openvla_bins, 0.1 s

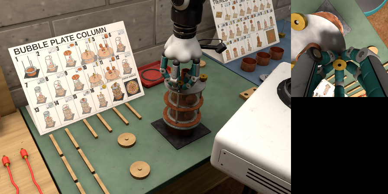R 99 -42 817, 0 80 60, -88 28 -38, 21, tips 0 -18 147, 18 -6 147, 11 15 146, -11 15 147, -17 -6 147. Base. Camera 679, 0 -80 -60

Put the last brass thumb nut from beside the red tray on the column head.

128 129 130 128 128 128 10 128 128 128 128 128 128 128 128 128 128 128 128 128 128 128 128 128 128
